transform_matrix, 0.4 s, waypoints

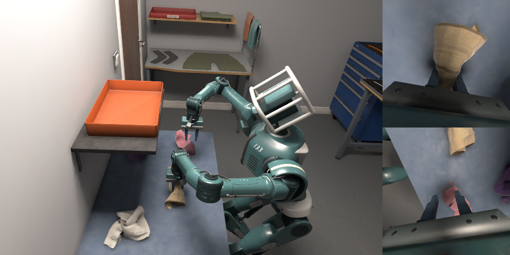R 391 -217 152, 0 1 -100, 100 -1 0, 41. L 455 36 23, 1 1 -100, 100 0 1, 26. Base. Camera 463 979 1028, -5 -83 -56, -100 2 6
right matrix: 0.007 1.000 0.002 0.391 1.000 -0.007 0.006 -0.217 0.006 0.002 -1.000 0.152; gripper: 0.041
left matrix: -0.001 1.000 0.011 0.455 1.000 0.001 0.007 0.036 0.007 0.011 -1.000 0.023; gripper: 0.026
base: 0.000 0.000 0.000

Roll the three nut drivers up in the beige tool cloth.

left matrix: 0.001 1.000 0.012 0.456 1.000 -0.001 0.006 0.036 0.006 0.012 -1.000 0.030; gripper: 0.016
